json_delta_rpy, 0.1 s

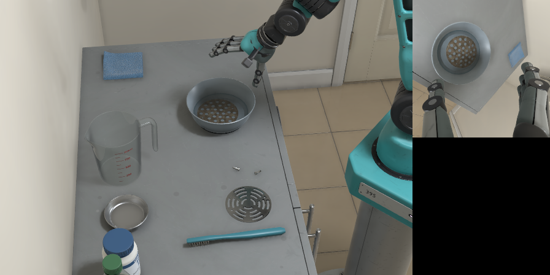R 141 -417 187, 15 -55 -82, 23 -79 57, 106, tips 0 -64 122, 19 63 123, 0 63 123, -19 63 123. Camera 1166 346 1248, -54 -45 -72, -64 77 -1

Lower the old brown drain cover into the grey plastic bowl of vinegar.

{"done": true}
